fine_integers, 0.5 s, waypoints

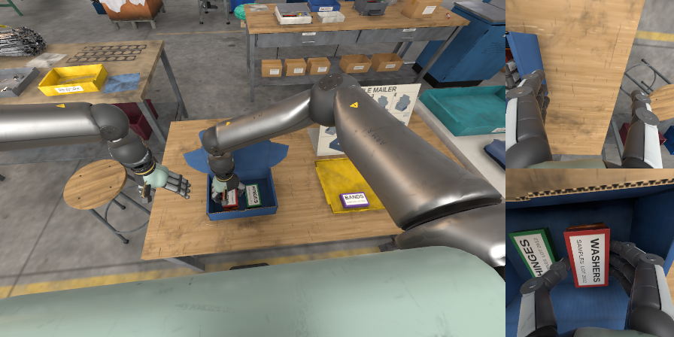R 455 52 826, 0 0 -100, -1 100 0, 54, tips 0 -37 145, 23 35 147, 0 35 146, -23 35 147. L 444 265 916, 0 1 -100, 0 100 1, 126, tips 0 76 145, 23 -73 146, 0 -74 146, -23 -74 146. Base. Head -6 56. Camera 127 -5 1490, 55 -6 -83, -10 -99 0
45463,5187,82556,100,-31398,61,5427,0,-3668,14506,2303,3529,14660,0,3529,14645,-2303,3529,14660,44409,26538,91623,-66,-31409,-229,12610,0,7580,14506,2303,-7344,14650,0,-7390,14645,-2303,-7352,14643,0,0,0,-1046,9763

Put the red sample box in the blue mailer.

45406,950,90998,1123,-31431,76,6467,0,-4285,14497,2303,4166,14655,0,4167,14638,-2303,4169,14655,44379,26542,91652,-67,-31420,-249,12610,0,7565,14514,2303,-7360,14636,0,-7402,14700,-2303,-7389,14629,0,2,0,-1029,9763
